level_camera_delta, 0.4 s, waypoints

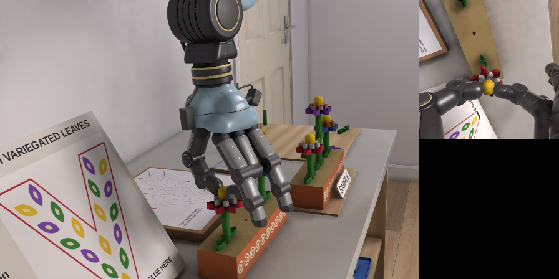R 3 309 716, 4 100 -4, 68 -6 -73, 13, tips 0 -21 157, 30 95 176, 0 16 159, -30 95 176. Camera 442, -2 29 96, 100 7 0

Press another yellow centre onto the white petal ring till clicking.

R500499500500500500501t500499500i500500500m500501500r500500500
